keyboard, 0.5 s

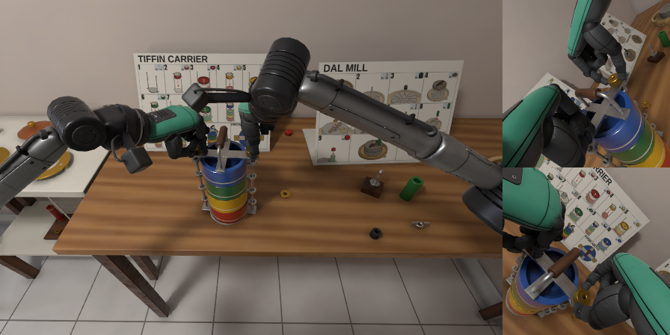R 0 319 367, 0 100 0, -19 0 98, 11, tips 15 29 125, 15 65 125, 7 44 66, -10 41 58, -21 40 53. L -101 330 370, 25 93 25, -66 36 -66, 0, tips 21 -44 80, 17 -48 125, 7 -43 75, -10 -40 66, -22 -39 59. Base. Head 0 42. Camera 543, 0 72 70, 100 0 0

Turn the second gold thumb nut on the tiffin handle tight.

R> z5 thumb -1 -14 2 index -1 14 2 middle 0 0 1 ring -1 0 1 little 0 0 1 L> index -1 -4 2
